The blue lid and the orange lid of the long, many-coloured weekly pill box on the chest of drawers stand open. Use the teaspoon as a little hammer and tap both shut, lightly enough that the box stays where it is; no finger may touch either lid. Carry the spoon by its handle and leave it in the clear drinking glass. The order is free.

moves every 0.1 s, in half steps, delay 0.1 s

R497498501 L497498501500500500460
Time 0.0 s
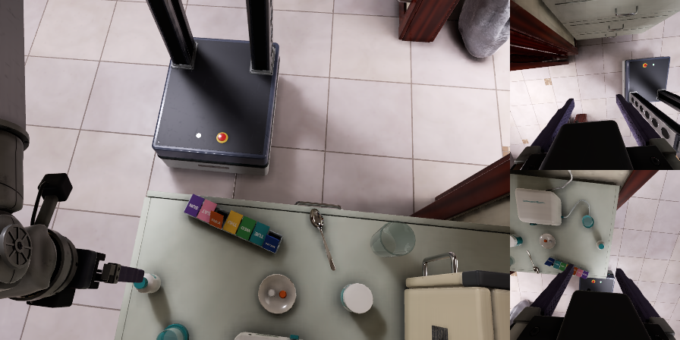C572 R441633257500600500401500511080e435570281 L592633378500600500401500511080e570570390

R495498515 L490498488500500500460
R491498537 L476498466501500503460
R484498569 L460496441502500505500
R478498592 L446496419504500506500
R474498608 L438496407506498506460
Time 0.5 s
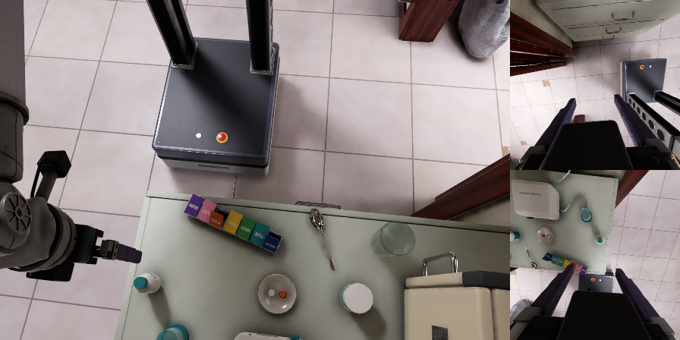C572 R439633266500600500401500511080e434570287 L587633370498600501401498511069e567570384

R473498609 L435496402506498506464
R473498611 L435496402508498507500
R473498609 L437496403509496505500
R473498609 L437496403509496505500
R475498610 L437496403507494505500
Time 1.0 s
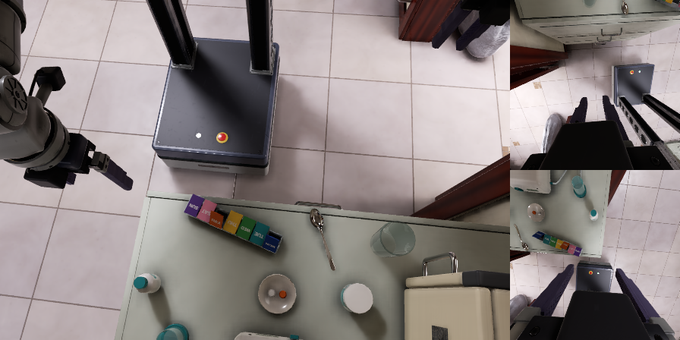C572 R433633293500600500401500511080e428570315 L572633345493599509401492508028e559570360

R476498608 L439494404509494503500
R475498610 L440494402509492503500
R473498609 L442494401510492502500
R473498609 L442494401510492502500
R473498609 L442492401511490500500
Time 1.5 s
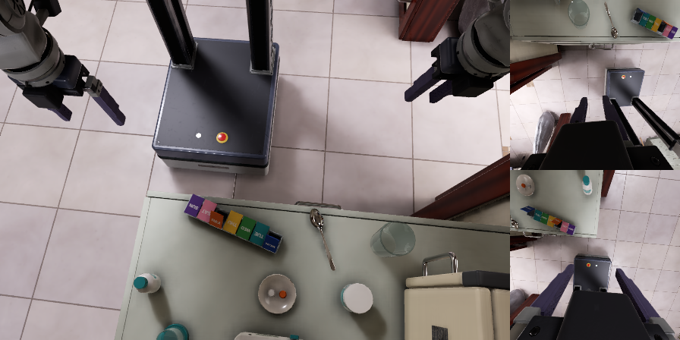C572 R427633320500600500401500511080e422570342 L557632321490598517401490502028e550570334

R475498610 L442492401511488500500
R478498596 L444492401511488498500
R483500577 L445492399513488498500
R488500545 L447492400512486496500
R494500521 L447492398512484496500
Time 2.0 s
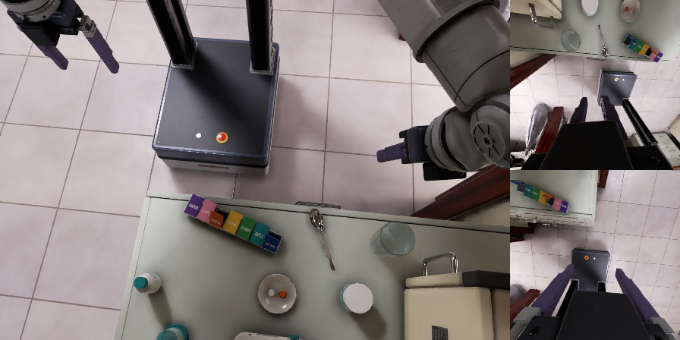C572 R422633343500600500401500511080e416570366 L543630296490596526401492491028e541570305

L447492398513484494500
L447490398513484494500
R498498499 L453490411511486493500
L464492430508488495500
L479494458
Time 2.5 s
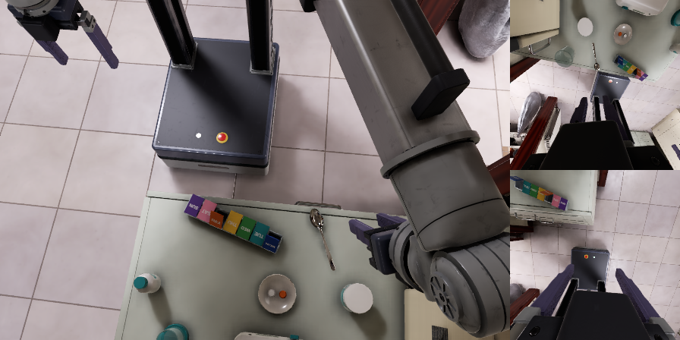C572 R421633344500600500401500511080e416570369 L531629271491593535403499477028e531570276

L491496484
L496498499500498500500
hold
L499498502500500500500
L500498500
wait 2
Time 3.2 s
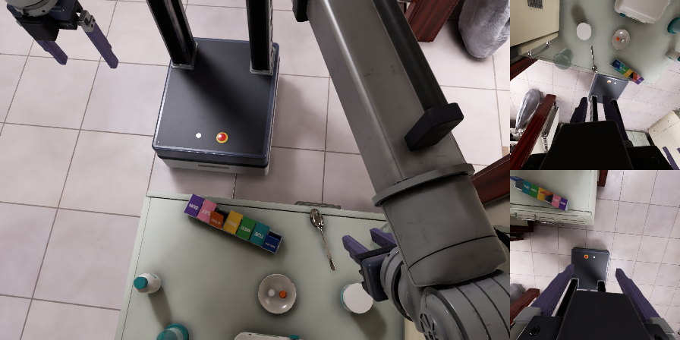C572 R421633344500600500401500511080e416570369 L530628267491593536403500475028e528570269

hold
hold
L499498504
R499498504
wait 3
R498500499
R498504499 L498502499
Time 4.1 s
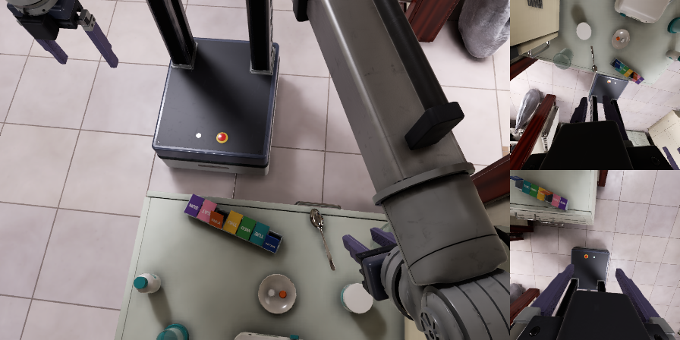C572 R421633344500600500401500511080e416570369 L530629268491593536403500475028e529570269

R497512501e500512500 L498510499e500512500
R499520502e500522500 L499520502e500522500
R499530502e500530500 L499528502e499530502
R500538500e500540500 L499538502e500540500
R500546500e500544500 L497546501e499544502
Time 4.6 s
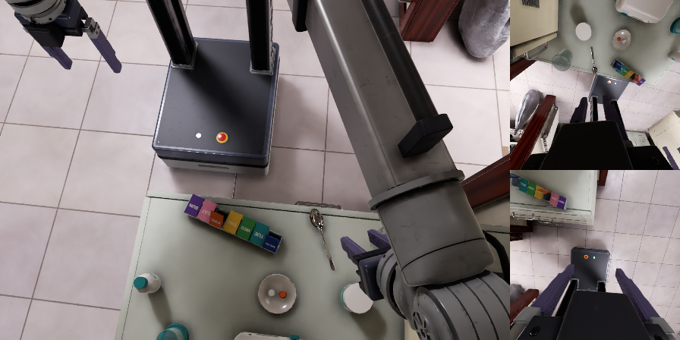C572 R421638344500600500401500511080e416574369 L530633268491593536403500475028e528574269

R499554502e500548500 L497552501e498548506
R499560502e499548502 L499560502e497548508
R497560501e500548500 L500558500e500548506
R498560499e500548500 L500558500e501548504
R497560501e500548500 L500556500e500548500
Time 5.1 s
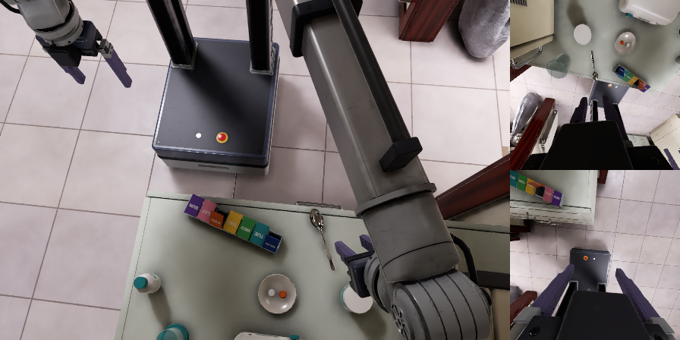C572 R421650344500600500401500511080e416586369 L530646268491593535403500475028e528586270

R499562502e500548500 L499558502e499548502
R499562502e500548500 L499558502e499548502
R500560500e500548500 L497556501e499548502
R500560500e500548500 L497556501e500548500
R499562502e500548500 L497558501e499548502
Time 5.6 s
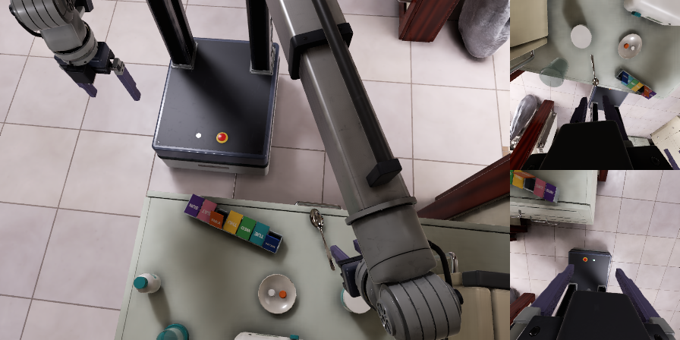C572 R421663344500600500401500511080e416599369 L530659268491593535403500475028e528599270

R499562502e499548502 L499558502e499548502
R497562501e500548500 L499558502e499548502
R498562499e500548500 L500558500e500548500
R498562499e500548500 L500556500e500548500
R499560502e500548500 L500556500e500548500
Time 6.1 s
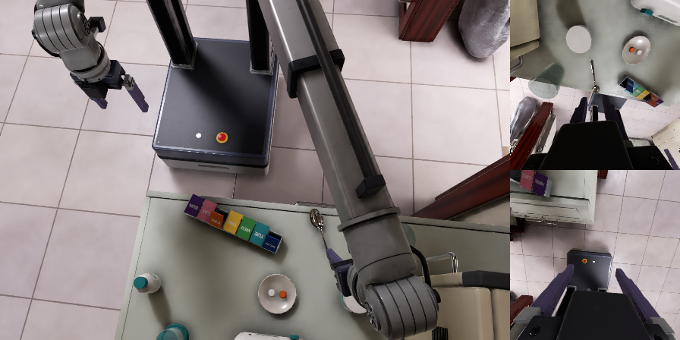C572 R421675344500600500401500511080e416611369 L530671268491593535403500475028e528611270

R499560502e499548502 L499556502e500548500
R499562502e500548500 L497558501e499548502
R500560500e500548500 L497556501e499548502
R499560502e500548500 L497554501e500548500
R499560502e500548500 L499556502e499548502
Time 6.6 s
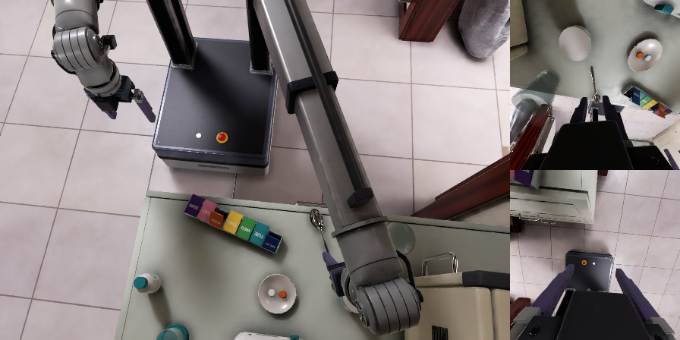C572 R421688344500600500401500511080e416624369 L529684268491593535403500475028e528624270

R499558502e500548500 L500554500e500548500
R498560499e500548500 L500556500e500548500
R498560499e500548500 L500556500e499548502
R500558500e500548500 L499554502e500548500
R499552502e500548500 L499548502e501548496
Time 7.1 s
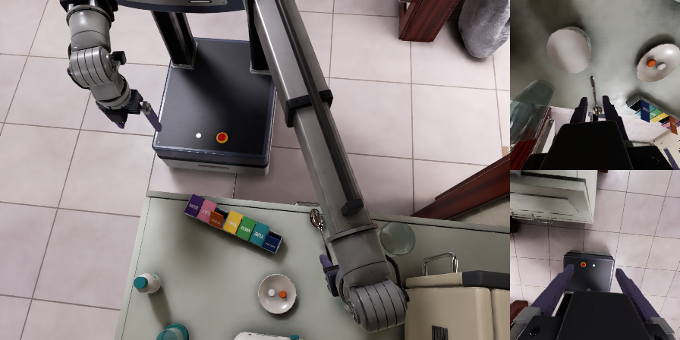C572 R421700344500600500401500511080e416636369 L530696268491593535403500475028e528636270

R499542502e500544500 L499538502e503544492
R497528501e500530500 L500526500e502530494
R500514500e500516500 L498512499e501516498
hold
hold
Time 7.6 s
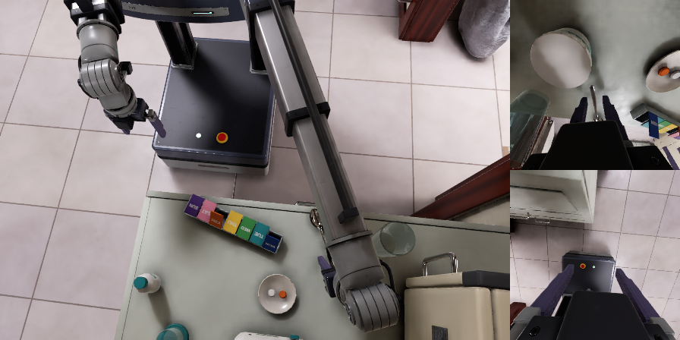C572 R421708344500600500401500511080e416645369 L529704268491593536403500475028e529645269

hold
L500504506492496497500
L500510513484494496500
L499514515475494493500
L498516510469498491500
L498512506471500492500
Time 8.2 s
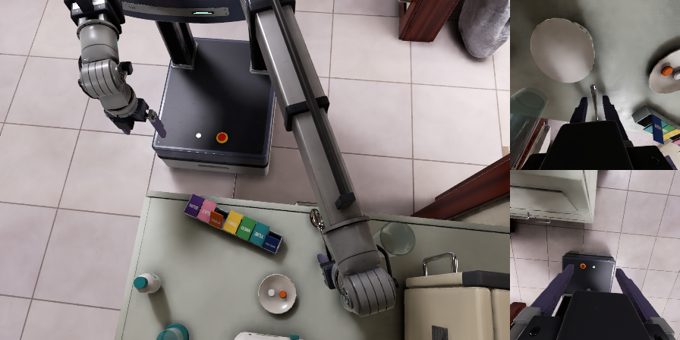C572 R421708344500600500401500511080e416645369 L530706269492596527404500472028e528645276

L499506504477500494500
L499506502
L499506502498500499500
hold
R501502496 L501504496502500501500
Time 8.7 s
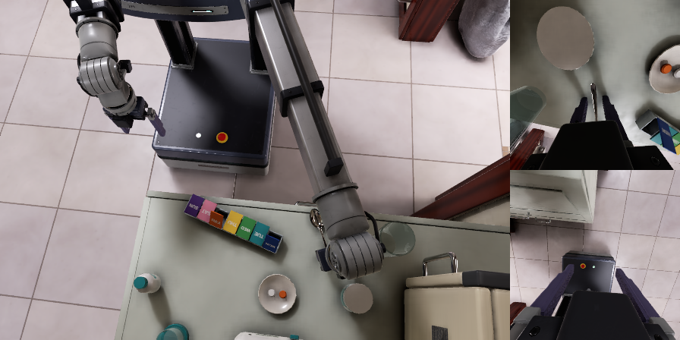C572 R421707345500600500401500511080e416645369 L529707270497599510404500472028e525645287

L501504496502500501500
hold
hold
hold
L502504494500500500500
hold
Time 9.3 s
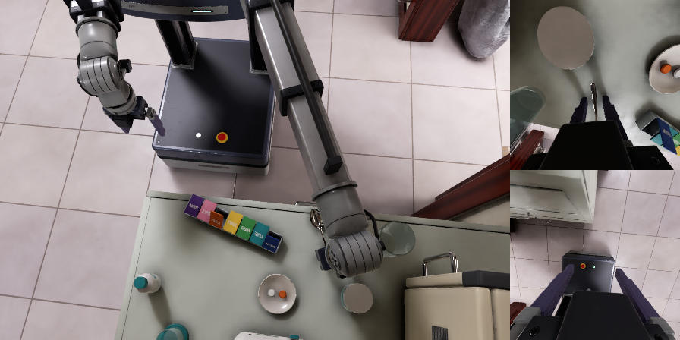C572 R421707345500600500401500511080e416645369 L529707270497600509404500472028e525645287

hold
L502500494518500504500
L502496494529502508472
L502494494523502506500
hold
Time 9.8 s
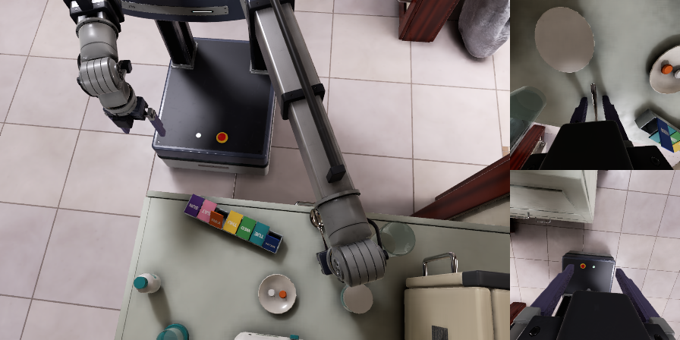C572 R421708345500600500401500511080e416645369 L529707270495598517404500472028e526645282

L502496494502500501500
hold
hold
hold
hold
